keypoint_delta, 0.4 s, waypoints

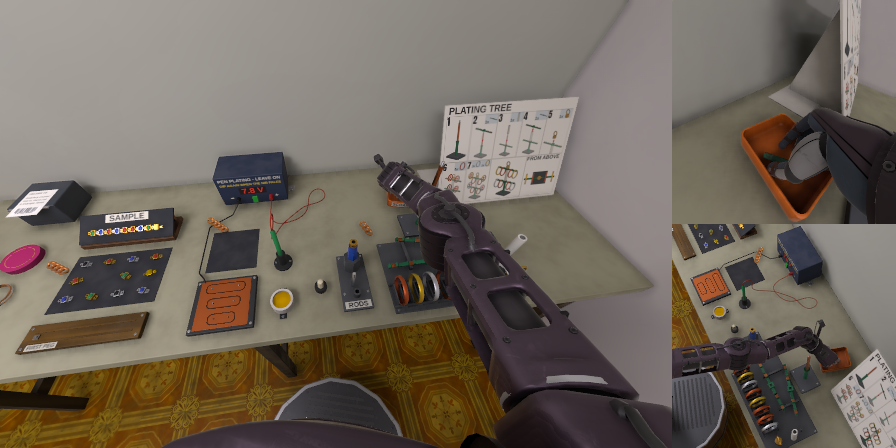R 198 540 582, -16 89 42, 93 0 37, 12, tips 12 22 105, 13 57 106, 5 37 62, -8 34 55, -18 33 50. Base. Head 7 51. Camera 561, 0 78 63, 100 0 0

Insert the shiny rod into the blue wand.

R493431492493500496500500501i500500500m500500501r500500500l500500500 B500500500
